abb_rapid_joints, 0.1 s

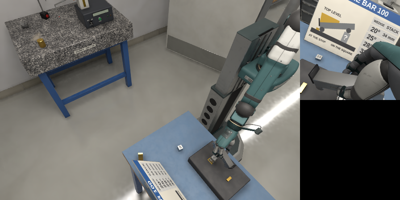R joints 74 32 123 -17 28, 231 -506 184, 31 -5 -95, -12 -99 1, 23, tips 14 26 124, 21 63 126, 4 65 125. Torso joints 793. Base. Camera 315 -989 1047, -49 36 -79, 58 81 0
MoveAbsJ [74.5,32.5,122.9,-16.8,28.1], vmax, fine, tool0;
g_MoveTo 22.7;
Set_thumb [14.3,26.2,124.5];
Set_index [21.5,62.9,126.0];
Set_middle [4.4,64.9,125.4];
Set_torso [792.9];
Set_base [0.0,0.0,0.0];

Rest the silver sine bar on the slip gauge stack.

MoveAbsJ [74.3,32.9,122.6,-17.0,28.1], vmax, fine, tool0;
g_MoveTo 8.1;
Set_thumb [17.3,49.1,117.6];
Set_index [20.0,46.5,119.8];
Set_middle [4.0,57.5,122.1];
Set_base [-0.1,0.0,0.0];
